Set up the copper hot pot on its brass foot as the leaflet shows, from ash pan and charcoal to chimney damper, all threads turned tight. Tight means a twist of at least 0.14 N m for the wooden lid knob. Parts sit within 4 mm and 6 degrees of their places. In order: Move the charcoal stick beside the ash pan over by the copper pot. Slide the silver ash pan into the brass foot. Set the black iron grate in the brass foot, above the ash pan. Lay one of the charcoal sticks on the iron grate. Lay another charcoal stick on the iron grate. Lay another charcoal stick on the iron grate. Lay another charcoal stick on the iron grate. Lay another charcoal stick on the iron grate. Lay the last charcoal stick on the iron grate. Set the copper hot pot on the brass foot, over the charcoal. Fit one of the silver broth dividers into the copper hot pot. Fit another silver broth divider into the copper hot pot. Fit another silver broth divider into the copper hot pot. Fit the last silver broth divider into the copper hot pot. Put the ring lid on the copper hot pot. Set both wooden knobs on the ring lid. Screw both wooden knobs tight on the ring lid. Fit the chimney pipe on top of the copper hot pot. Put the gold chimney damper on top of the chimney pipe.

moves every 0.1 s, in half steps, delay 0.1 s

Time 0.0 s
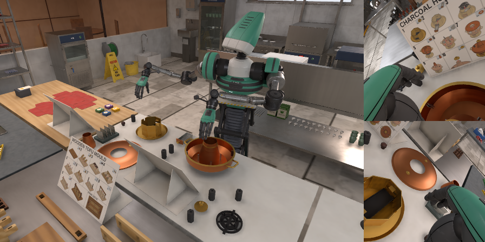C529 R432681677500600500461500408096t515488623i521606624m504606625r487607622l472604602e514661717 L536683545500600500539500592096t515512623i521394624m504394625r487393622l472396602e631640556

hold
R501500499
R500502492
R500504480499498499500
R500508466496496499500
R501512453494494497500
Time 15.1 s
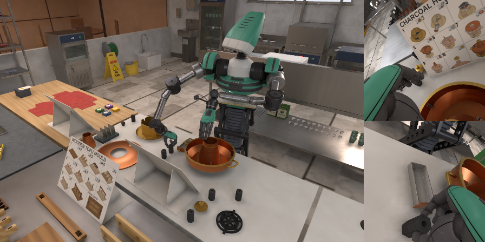C529 R484734583500600500593500536014t515526624i516566625m506544572r490540564l479539558e489649639 L536683545500600500539500592096t515512623i521394624m504394625r487393622l472396602e631640556

R500494500m500500497r500500497
R501472493500504500500m500500497r500500497l500500498
R504452482500512500500m500500497r500500497l500500498
R508448463500522500500
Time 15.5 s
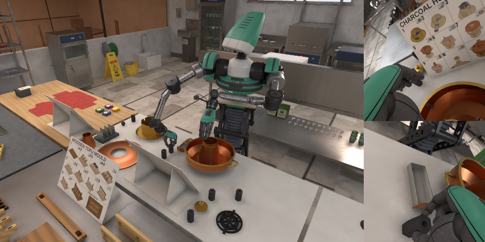C529 R484732583500600500594500535014t515527624i515566625m506544569r490540561l479540555e488648639 L536683545500600500539500592096t515512623i521394624m504394625r487393622l472396602e631640556

R509454448500532500500m500500497r500501497l500501498
R512466439501538499500
R511476438500538500500m500500497l500501498
R511484438499538499500
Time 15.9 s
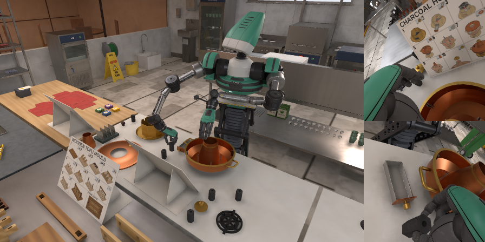C529 R486723573500600500599500515014t515527624i515566625m507544565r490541558l479540553e488645637 L536683545500600500539500592096t515512623i521394624m504394625r487393622l472396602e631640556

R509488439499538499500m500501498r499501499l500501499
R511500440500538500500e517498472
R511512443499534501500
R507530459499524501500r500502499
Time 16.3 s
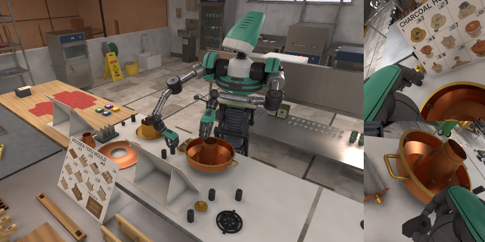C529 R489721561500600500599500488014t515527624i515566625m507545563r490541556l478541551e492646632 L536683545500600500539500592096t515512623i521394624m504394625r487393622l472396602e631640556

R504542479499514501500
R501532493
hold
hold
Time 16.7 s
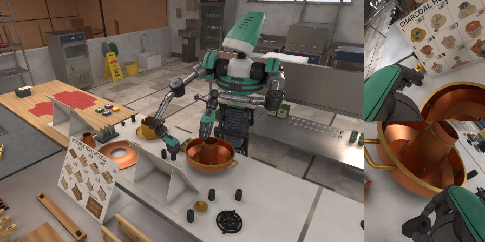C529 R490728555500600500597500476014t515527624i515566625m507545563r490543556l478542551e497649626 L536683545500600500539500592096t515512623i521394624m504394625r487393622l472396602e631640556

hold
R503516500499502501500
R504534499499502504500
R504536499
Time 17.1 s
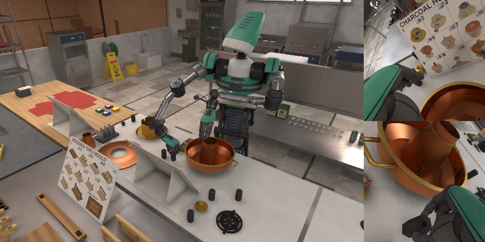C529 R490730555499600499597501476014t515527624i515566625m507545563r490543556l478542551e498650626 L536683545500600500539500592096t515512623i521394624m504394625r487393622l472396602e631640556

R503524500
R501510501
hold
R500500500
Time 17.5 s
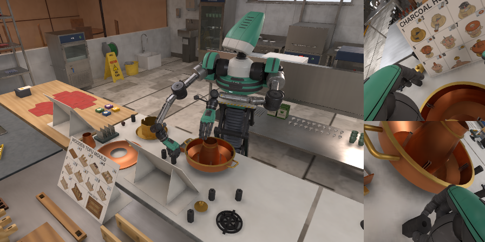C529 R490734555498600499597502476014t515527624i515566625m507545563r490543556l478542551e499652625 L536683545500600500539500592096t515512623i521394624m504394625r487393622l472396602e631640556

hold
hold
hold
Li499500500m500507500r500502500
Li497500500m500533494r500520501l501508504
